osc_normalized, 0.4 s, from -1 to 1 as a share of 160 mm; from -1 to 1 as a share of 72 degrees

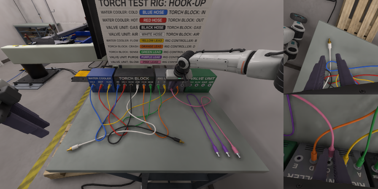R 704 -189 77, 43 0 -90, -1 100 0, 13. L 337 329 179, 10 -17 -98, 84 54 0, 27. Base. Head 1 41. Camera 155 1 488, 76 1 -65, 1 -100 0

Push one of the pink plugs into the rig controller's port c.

[0.012, -0.006, 0.011, 0.000, -0.014, 0.000, 0.99, 0.000, 0.000, 0.000, 0.000, 0.000, 0.000, 0.58, 0.000, 0.000, 0.000, 0.000, 0.000]
